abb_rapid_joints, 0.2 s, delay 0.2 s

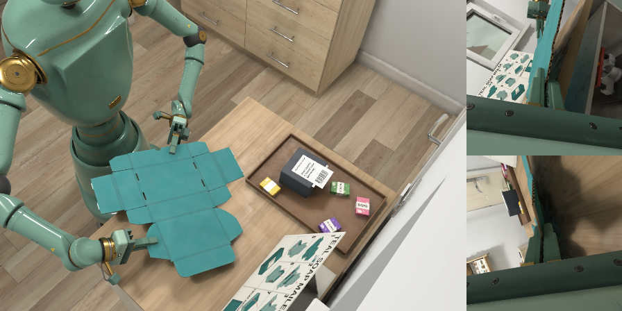R joints 59 60 -65 70 -49 53 -17, 602 -332 879, 50 75 -44, -17 -41 -90, 2. L joints 40 34 -86 95 -116 -34 97, 425 -26 824, 48 -87 10, -19 -21 -96, 3. Torso joints 289. Base. Camera 1040 -605 2061, -29 46 -84, 83 56 2
T_ROB_R: MoveAbsJ [58.8,59.7,-65.0,70.0,-48.7,53.1,-17.4], vmax, fine, tool0;
T_ROB_R: g_MoveTo 2.1;
T_ROB_L: MoveAbsJ [40.3,34.1,-85.6,95.0,-116.1,-34.0,96.6], vmax, fine, tool0;
T_ROB_L: g_MoveTo 2.7;
Set_torso [289.1];
Set_base [0.0,0.0,0.0];

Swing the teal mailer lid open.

T_ROB_R: MoveAbsJ [54.2,63.8,-57.9,81.6,-48.0,45.3,-33.9], vmax, fine, tool0;
T_ROB_R: g_MoveTo 0.0;
T_ROB_L: MoveAbsJ [42.0,36.8,-83.6,101.2,-112.1,-19.6,90.4], vmax, fine, tool0;
T_ROB_L: g_MoveTo 0.0;
Set_base [0.1,0.1,0.0];
